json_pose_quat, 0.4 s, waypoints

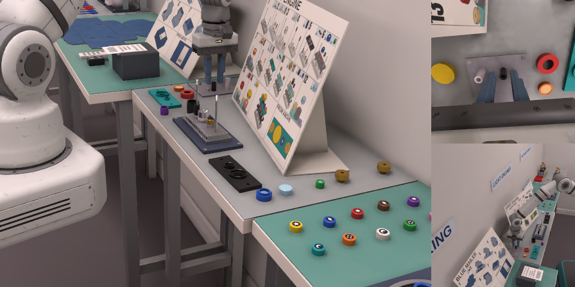R 650 224 39, 0 0 -100, -97 25 0, 24. Base. Camera -191 -827 481, 57 70 -42, 78 -62 2
{"arm": {"position": [0.650, 0.224, 0.039], "rotation": [0.002, -0.611, 0.792, 0.001], "gripper": 0.024}, "base": [0.000, 0.000, 0.000]}

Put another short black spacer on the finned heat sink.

{"arm": {"position": [0.650, 0.224, 0.029], "rotation": [0.001, -0.609, 0.793, 0.000]}, "base": [-0.001, 0.000, 0.000]}
